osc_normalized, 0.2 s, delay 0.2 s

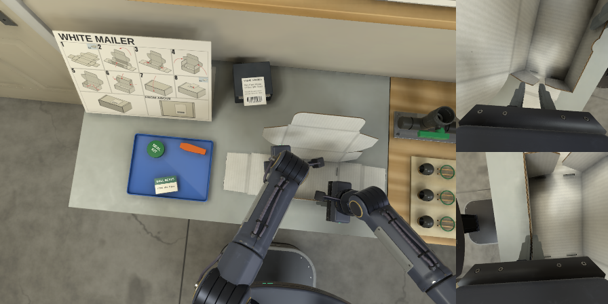R 458 -69 56, 1 24 -97, 100 -1 0, 3. L 550 82 107, 15 0 -99, -98 -14 -15, 28. Base. Camera 427 214 1078, 15 1 -99, 9 -100 0

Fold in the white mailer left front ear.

[0.000, 0.000, 0.000, 0.000, 0.000, 0.000, 1.00, -0.022, 0.003, -0.066, 0.004, -0.012, -0.022, 0.49, 0.000, 0.000, 0.000]
